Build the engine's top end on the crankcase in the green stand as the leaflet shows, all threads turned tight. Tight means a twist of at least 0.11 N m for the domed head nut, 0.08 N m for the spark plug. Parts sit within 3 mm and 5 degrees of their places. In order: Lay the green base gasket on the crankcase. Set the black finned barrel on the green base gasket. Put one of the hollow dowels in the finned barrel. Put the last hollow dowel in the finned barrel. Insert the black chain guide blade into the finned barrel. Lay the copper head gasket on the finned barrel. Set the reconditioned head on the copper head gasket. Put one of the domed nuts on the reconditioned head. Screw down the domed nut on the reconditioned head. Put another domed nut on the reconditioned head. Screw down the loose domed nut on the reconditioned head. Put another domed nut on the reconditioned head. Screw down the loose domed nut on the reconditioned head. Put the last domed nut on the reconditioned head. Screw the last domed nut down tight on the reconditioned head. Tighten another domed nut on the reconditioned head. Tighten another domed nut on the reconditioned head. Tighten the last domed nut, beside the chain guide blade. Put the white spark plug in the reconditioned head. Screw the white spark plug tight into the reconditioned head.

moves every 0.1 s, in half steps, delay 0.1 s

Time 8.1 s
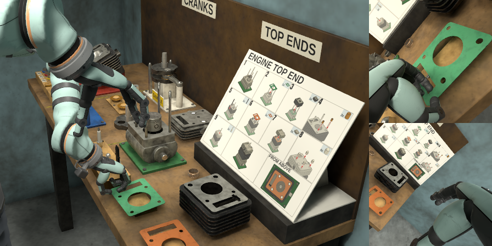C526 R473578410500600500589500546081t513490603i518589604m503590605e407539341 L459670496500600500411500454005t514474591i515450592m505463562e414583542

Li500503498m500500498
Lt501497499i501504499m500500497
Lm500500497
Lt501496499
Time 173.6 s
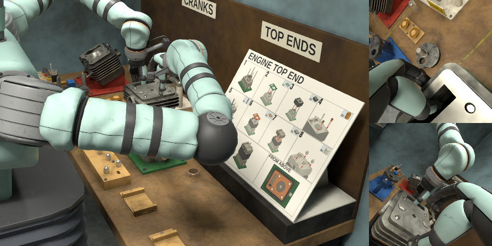C526 R485606532482590540470456584059t513504605i520575606m505575605e513591425 L472628566521590462539456419008t512471602i518450604m506450603e409551591

L498490499
L501492498
L499492494t503480492
L495492492
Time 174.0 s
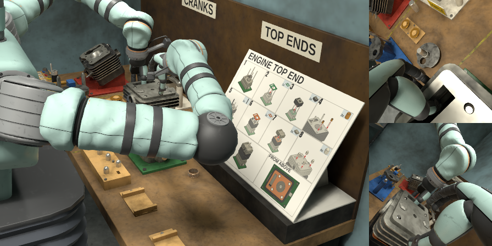C526 R485606532482590540470456584059t513504605i520575606m505575605e513591425 L473628566520590462540457419008t510472603i517450603m501451603e410551591

L494492494t503479492i499521489
L493492496m504515491
L494492498
L494492501
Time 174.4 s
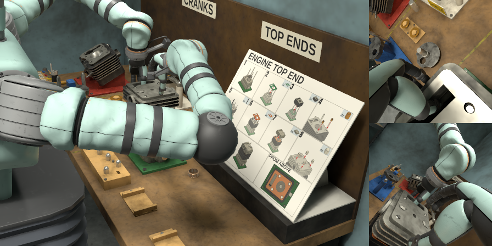C526 R485606532482590540470456584059t513504605i520575606m505575605e513591425 L472629566520590462540457419008t511471603i518450603m501451603e409551591

L496492500
L498494496
Lt502481493i498520490m504514492
L498494496
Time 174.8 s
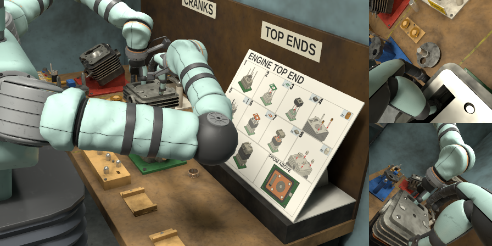C526 R485606532482590541470456584059t513504605i520575606m505575605e513591425 L472629566520590462540457419008t511471603i518451603m500451603e410551591

Lt501480492i498518491
Lt501479492i498519491m504515492
Lt501478491m504515491
hold
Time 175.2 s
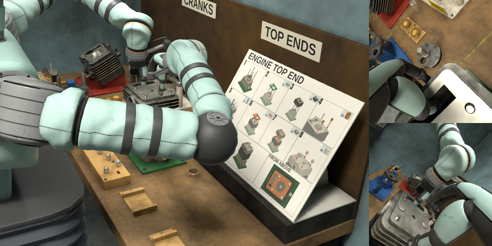C526 R485606532482590541470456584059t513504605i520575606m505575605e513591425 L472629566519591462540458419008t512472603i520451603m502451603e410551591

Lt500478492i496520490m500516492
Lt500482494i496517492m500514494
L498494496t500483494i497516493m500512494
L497494498497500501500t501491497i498512495m501508496
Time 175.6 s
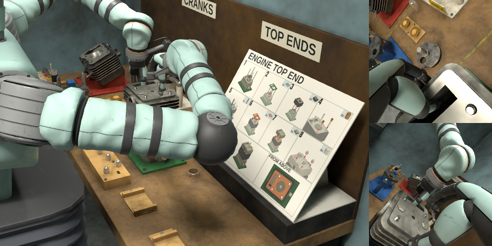C526 R485606532482590540470456584059t513504605i520575606m505575605e513591425 L472629566520590462540457419001t511468602i519454603m504454603e410551591

L497496498t502496499i500508497m502506497
L498504496502500501500t501497499i501506498m501504498
Lt499498499i499502499m499501499
Lt498498499i498499500m499499500
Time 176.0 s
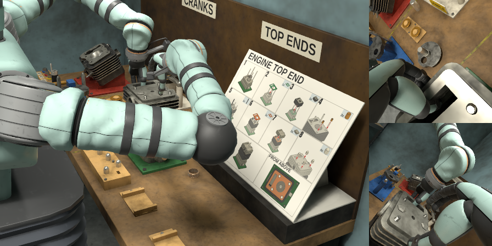C526 R485606532482590541469456584059t513504605i520575606m505575605e513591425 L472630566518591463541459419003t512471603i519455603m505455603e411551590

Lt499499500i499498501m499498501
Lt499499500i499497501m499497501
Lt500500499i499497501m499496501
Lt500503500i499492502m499491502
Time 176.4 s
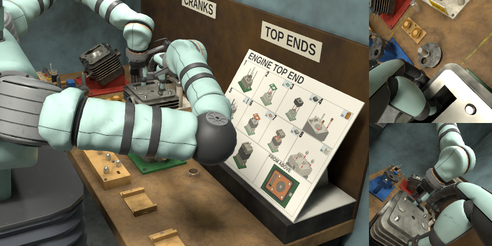C526 R485606532482590540470456584059t513504605i520575606m505575605e513591425 L472629566518591463541459419007t510473603i517453602m504453603e411551590

L498504496497500501500t501508501i501485503m500485503
Lt502509501i503481503m501483503
Lt503509501i503478503m502482503
Lt503510501i504476503m502490502
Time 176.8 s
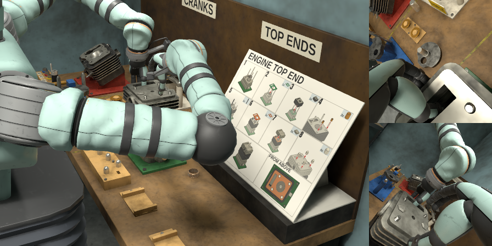C526 R485606532482590541470456584059t513504605i520575606m505575605e513591425 L472629566519591462540458419018t511478604i517450602m504443604e411551591

Lt502511501i505473503m501501500
L499502497t502512501m500505500
L502484494i500503501
L502462494t502510501i498512501m500502500
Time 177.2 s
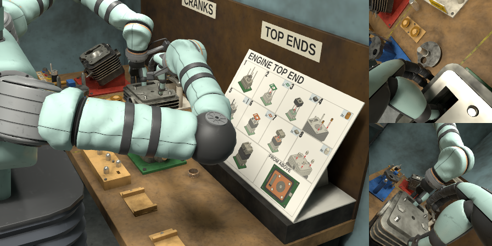C526 R485606532482590540470456584059t513504605i520575606m505575605e513591425 L472630567519590462541457419038t513481604i522425605m505436605e410552591

L500436493i498512500
L499420490
L498418492i500503500
L499426494t499503500
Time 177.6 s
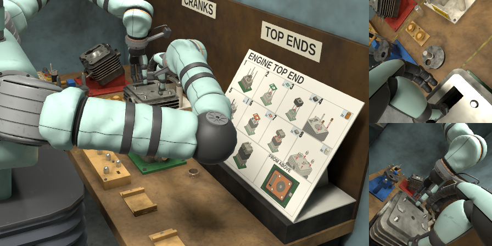C526 R485606532482590540469456584059t513504605i520575606m505575605e513591425 L472618566519590462541457419035t515485605i520437605m505438605e408546590

L500444500t498495500i500501500
L499462502t498494500
L498480499t499495500
hold
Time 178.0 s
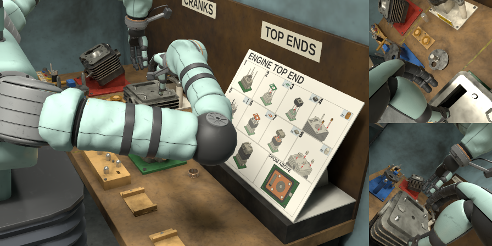C526 R485606532482590541470456584059t513504605i520575606m505575605e513591425 L472606566518591462541458419035t513486605i520439606m505438605e405541588

hold
hold
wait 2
L498502499
hold
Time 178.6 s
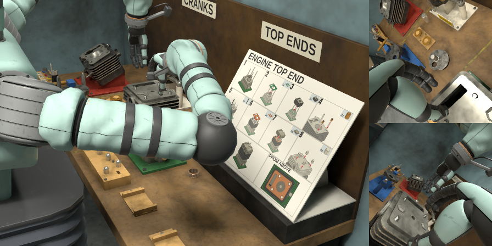C526 R485606532482590541470456584059t513504605i520575606m505575605e513591425 L472605566518591462541458419032t513484605i520439605m505438605e405541588

hold
hold
B498503500
B494511500
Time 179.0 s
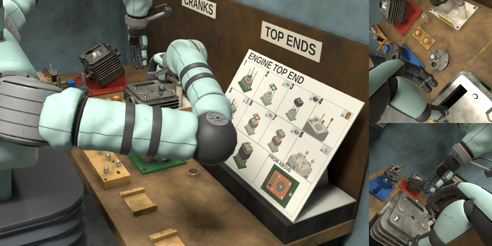C526 R485606532482590541470456584059t513504605i520575606m505575605e513591425 L472606566518591462541458419032t513484605i520439605m505438605e405541588

B488523500
B482533501
L485498509 B477542502
B473549502
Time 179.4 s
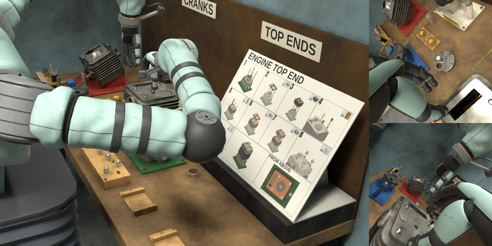C526 R478606537482589541470455584059t513504605i520575606m505575605e504591431 L465606571518591462541458419032t513484605i520439605m505438605e396541594

B471553501
B470554501
B470553501
B472549502
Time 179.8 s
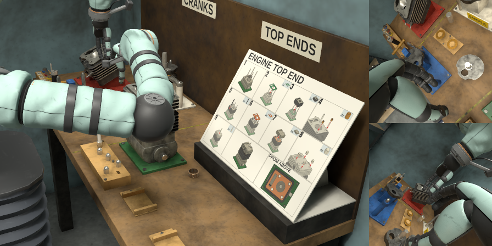C526 R454606553482590540469456584059t513504605i520575606m505575605e483591446 L441606587519591462541458419032t513484605i520439605m505438605e374541609

B476543502
B480535501
B486526500
B492515500
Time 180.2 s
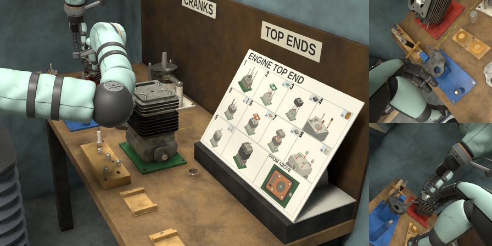C526 R435606566482590540469456584059t513504605i520575606m505575605e464591458 L421606600519590462541457420032t513484605i520439605m505438605e356541621

hold
hold
hold
hold
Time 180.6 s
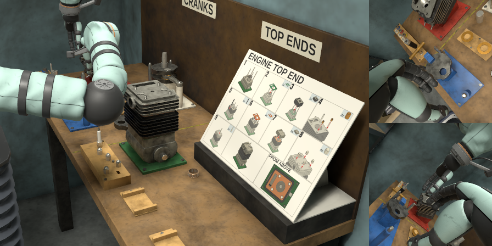C526 R432606568482590540469456584059t513504605i520575606m505575605e461591460 L419606602519591462542458419032t513484605i520439605m505438605e352541623

hold
hold
hold
hold
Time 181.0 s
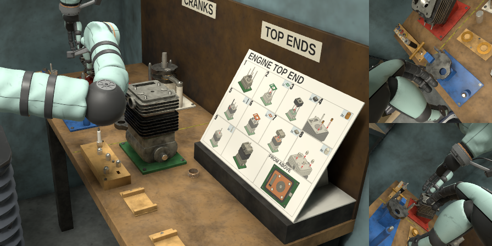C526 R432606568482590540469456584059t513504605i520575606m505575605e461591461 L418606602519591462542458419032t513484605i520439605m505438605e352541623

hold
hold
hold
Rt500497500i499503500m500492498
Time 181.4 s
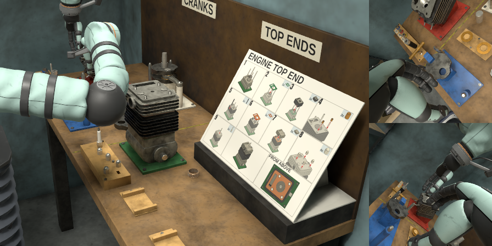C526 R432606568482590540469456584059t513504605i520575606m505575605e461591461 L419606602519591462542458419032t513484605i520439605m505438605e352541623

Rt500492500i496508500m499477488
Rt500489499i494511499m499465469
Rt500489498i494510498m500472464
hold
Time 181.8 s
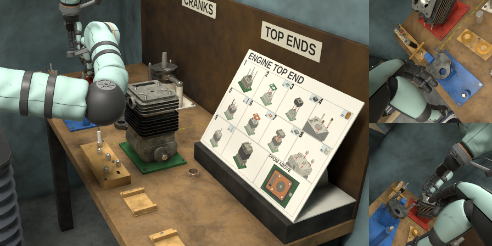C526 R432606568482590540469456584058t513496605i517584606m504550592e461591461 L419606602519591462542458419032t513484605i520439605m505438605e352541623

hold
Rm501499494
Rm500500496
R499502494498502499500t500502501i500498501m500500497
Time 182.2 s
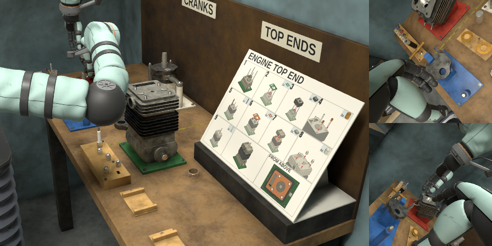C526 R432606568482590540469456584061t513490603i513589604m505537565e461591461 L419606602519591462542458419032t513484605i520439605m505438605e352541623

R505512484497506498500
R509522475492510497500t500505501i500496501
R513528468490512496500t500504501i500499500
R514532466489512495500t500510502i500495502m500500499
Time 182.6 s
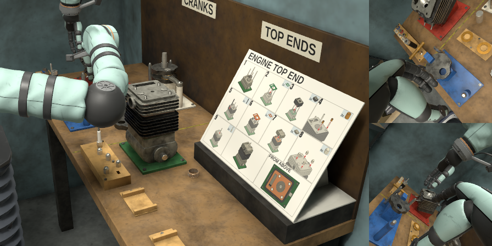C526 R433609565485591538472459587057t512492604i513586605m505537563e461590458 L419606602519591462542458419032t513484605i520439605m505438605e352541623

R514534466488514497500t500504500i500495500m501500500
R515534465488514497500t500504497i500493497m500499500
R515534465488514497500t500502496i500496496m500500501
R514534466488514497500t500503494i500496494
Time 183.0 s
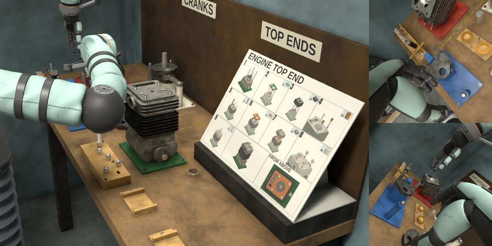C526 R437617558491594531480467592046t513499605i513579605m506537562e461590451 L419606602519591462542458419032t513484605i520439605m505438605e352541623

R514534466488514497500t500503494i500497494
R514534466488514497500t500504494i500496494
R514534466488514497500t500505493i500496494m500500499
R514534466488512497500t500505494i500496494
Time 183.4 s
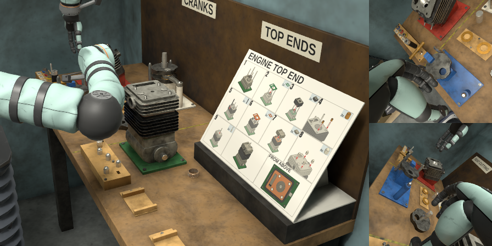C526 R441626550496597523490476597039t513504597i513574597m505537563e461591446 L419606602519591462542458419032t513484605i520439605m505438605e352541623

R514534466487512499500t500505495i500496496
R514534466487514499500t500505497i500496498
R514534466487514499500t500505499i500496500
R516534467487514499500t500505500i500495500
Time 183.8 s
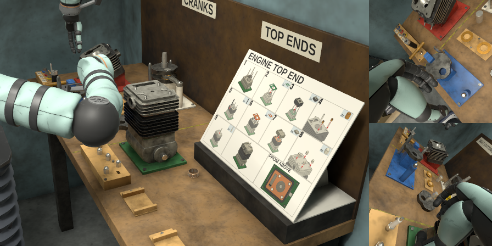C526 R445634543499599514500486599030t513510591i513568591m505537562e460592441 L419606602519591462542458419032t513484605i520439605m505438605e352541623

R516534467488514500500t501504500i501495500
R516536467488514500500t501503500i501495500
R516546467488512500500t501502500i501495500
R512550474490510501500t500502500i500495500
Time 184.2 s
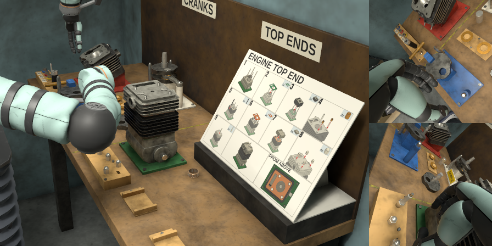C526 R449643535500600505511495599022t514515591i514562592m505537562e459593437 L419606601519591462542458419032t513484605i520439605m505438605e352541623

R504546486
R499536494498502499500t500503500i500498500
R498518499t500504500
Rt500503500
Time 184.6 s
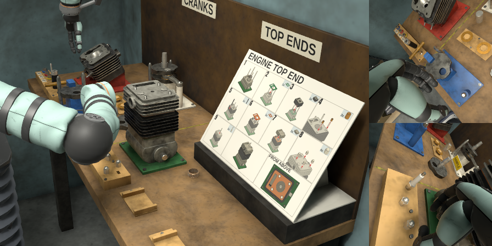C526 R451653531500600500515500599017t514518591i514558592m505537562e457598436 L419606601519591462542458419032t513484605i520439605m505438605e352541623

Rt500501499i500497499
Rt501500500i500499500
Rt500501500i500499500
Ri500501500
R499496502t500501500i500501500
hold
